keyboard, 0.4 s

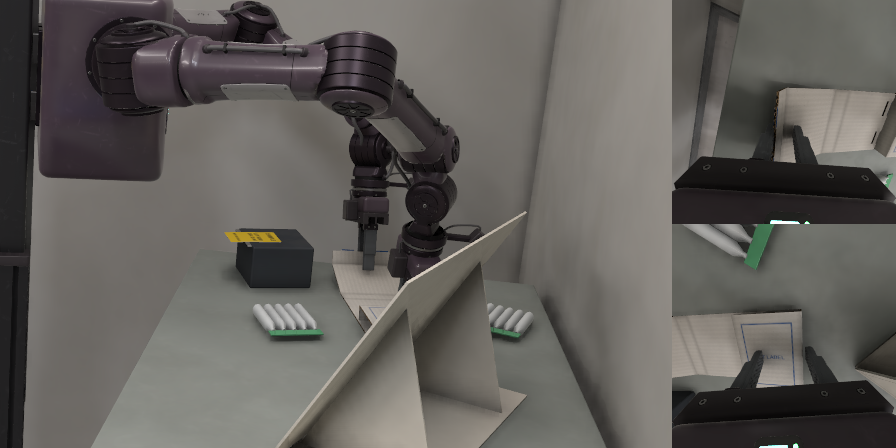R 175 581 1667, -4 98 17, 22 18 -96, 60. L 115 584 1947, 5 98 -21, 20 -22 -95, 25. Base. Camera 617, 3 26 97, 99 -10 0

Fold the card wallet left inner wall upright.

L> d1 f6 s4 i15 j3 x2
